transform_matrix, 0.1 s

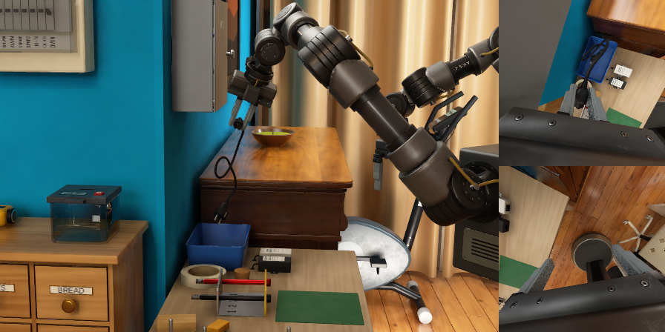R 456 36 220, 0 0 -100, 0 -100 0, 110. L 595 444 391, 42 14 -90, -46 -82 -35, 22. Camera -868 1378 600, 82 -54 -18, -55 -83 1
right matrix: 1.000 0.000 0.000 0.456 0.000 -1.000 -0.001 0.036 0.000 0.001 -1.000 0.220; gripper: 0.110
left matrix: 0.781 -0.459 0.423 0.595 -0.557 -0.818 0.142 0.444 0.281 -0.346 -0.895 0.391; gripper: 0.022

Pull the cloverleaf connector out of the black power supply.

right matrix: 1.000 0.000 0.000 0.456 0.000 -1.000 -0.001 0.035 0.000 0.001 -1.000 0.220
left matrix: 0.781 -0.458 0.425 0.595 -0.557 -0.818 0.142 0.444 0.283 -0.347 -0.894 0.391; gripper: 0.001
